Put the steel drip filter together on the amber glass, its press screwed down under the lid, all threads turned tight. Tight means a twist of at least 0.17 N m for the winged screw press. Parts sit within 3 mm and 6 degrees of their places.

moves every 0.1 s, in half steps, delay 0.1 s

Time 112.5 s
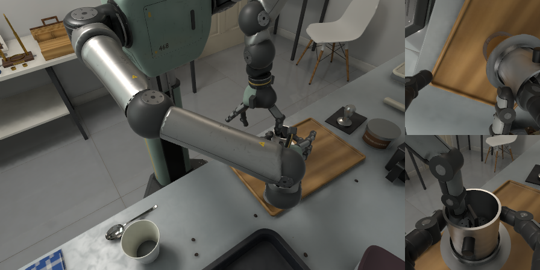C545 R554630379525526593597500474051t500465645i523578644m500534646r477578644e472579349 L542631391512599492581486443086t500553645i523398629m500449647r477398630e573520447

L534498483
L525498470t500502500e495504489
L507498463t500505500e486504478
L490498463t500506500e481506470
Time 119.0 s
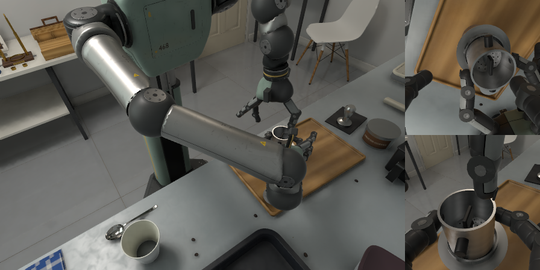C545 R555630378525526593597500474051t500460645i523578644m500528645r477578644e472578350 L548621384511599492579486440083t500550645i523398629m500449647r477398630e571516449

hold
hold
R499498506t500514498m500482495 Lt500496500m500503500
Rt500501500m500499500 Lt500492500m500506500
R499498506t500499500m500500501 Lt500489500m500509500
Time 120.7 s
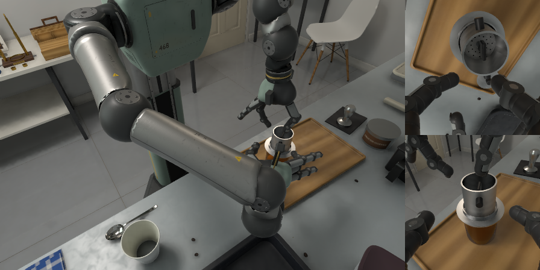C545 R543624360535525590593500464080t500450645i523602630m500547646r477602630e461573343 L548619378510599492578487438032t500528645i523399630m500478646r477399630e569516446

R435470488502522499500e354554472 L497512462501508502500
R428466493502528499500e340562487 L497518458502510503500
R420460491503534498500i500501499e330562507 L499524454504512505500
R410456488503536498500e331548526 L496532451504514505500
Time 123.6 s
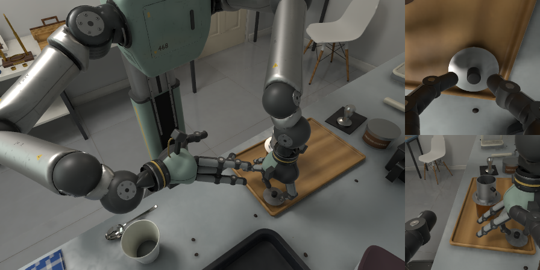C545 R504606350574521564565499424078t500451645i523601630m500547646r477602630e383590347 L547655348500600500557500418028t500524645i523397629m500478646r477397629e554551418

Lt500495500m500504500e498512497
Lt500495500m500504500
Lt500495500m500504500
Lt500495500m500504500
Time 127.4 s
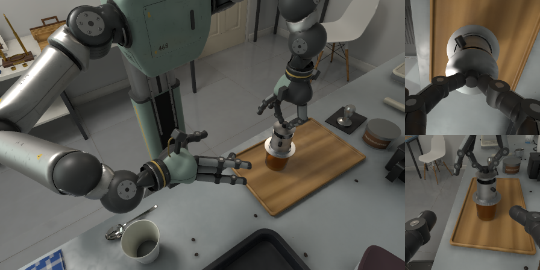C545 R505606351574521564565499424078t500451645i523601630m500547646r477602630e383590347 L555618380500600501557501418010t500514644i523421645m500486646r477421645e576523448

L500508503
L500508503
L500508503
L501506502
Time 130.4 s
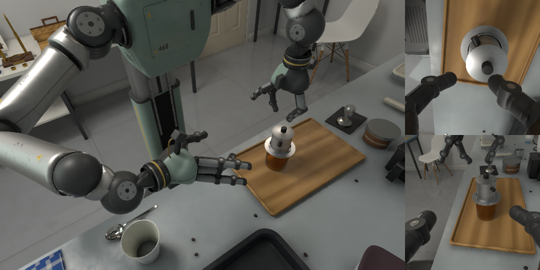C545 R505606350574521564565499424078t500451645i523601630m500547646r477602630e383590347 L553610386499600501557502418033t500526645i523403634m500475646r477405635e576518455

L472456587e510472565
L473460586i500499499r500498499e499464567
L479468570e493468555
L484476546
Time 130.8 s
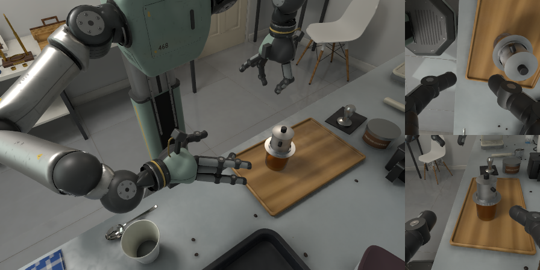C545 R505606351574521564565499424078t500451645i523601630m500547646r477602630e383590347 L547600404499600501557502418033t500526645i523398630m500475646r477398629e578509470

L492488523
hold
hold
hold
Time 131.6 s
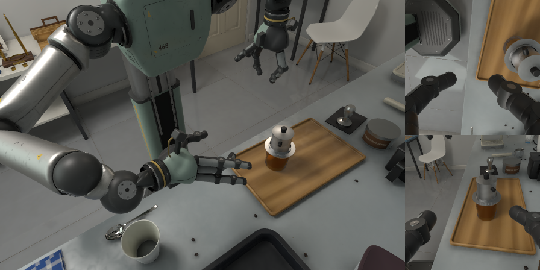C545 R504606351574521564565499424078t500451645i523601630m500547646r477602630e383590347 L544597410498600502557502418033t500526645i523398629m500475646r477397629e578507476

hold
hold
hold
hold
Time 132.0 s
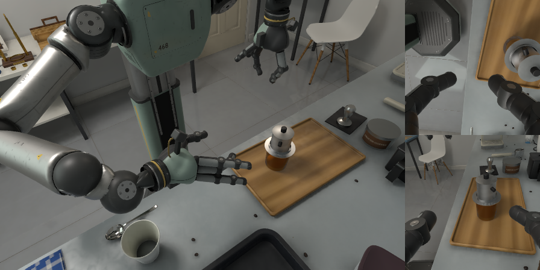C545 R505606350574521564565499424078t500451645i523601630m500547646r477602630e383590347 L545597410498600502557502418033t500526645i523398629m500475646r477397629e578507476

hold
hold
hold
hold
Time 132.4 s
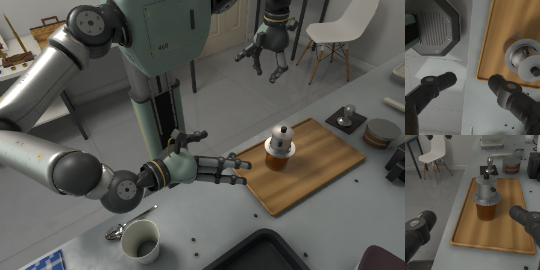C545 R505606351574521564565499424078t500451645i523601630m500547646r477602630e383590347 L544597410498600502557502418033t500526645i523398629m500475646r477397629e578507475

done
